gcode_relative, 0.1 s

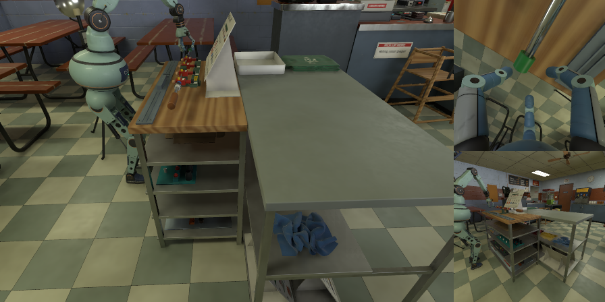R 440 265 904, 17 0 -98, -98 1 -17, 64, tips 0 -40 147, 35 20 147, -35 20 146. Base. Camera 662 -1657 1332, 3 83 -56, 100 -3 0

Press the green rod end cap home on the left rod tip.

G91 G1 X-2.3 Y-3.1 Z-0.3 A0.0 B0.0 C0.0 S64.0
